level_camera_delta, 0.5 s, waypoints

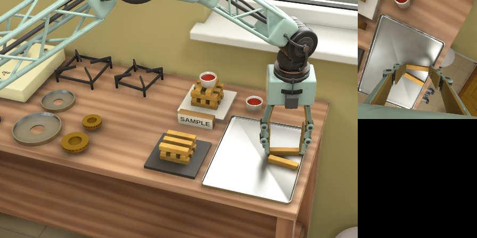R 247 1092 1253, 0 100 0, 100 0 -6, 83. Base. Camera 1131, -3 62 78, 100 4 0

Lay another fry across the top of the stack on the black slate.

R487473500500509500499 B500500500
